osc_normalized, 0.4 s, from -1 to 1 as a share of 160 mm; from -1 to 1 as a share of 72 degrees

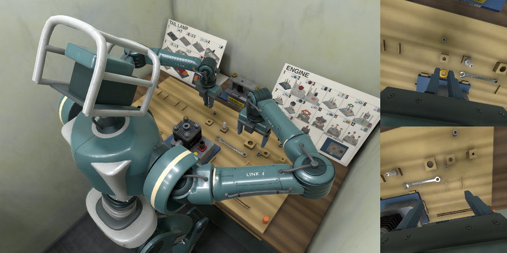R 419 -232 188, 1 0 -100, 1 -100 0, 92. L 491 35 149, 1 0 -100, -1 -100 0, 18. Base. Camera -129 -464 947, 45 46 -77, 66 -75 -7

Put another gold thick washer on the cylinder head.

[0.000, 0.000, 0.000, 0.000, 0.000, 0.000, -0.67, -0.609, 0.013, 0.322, 0.000, 0.000, 0.000, 0.73, 0.000, 0.000, 0.000]
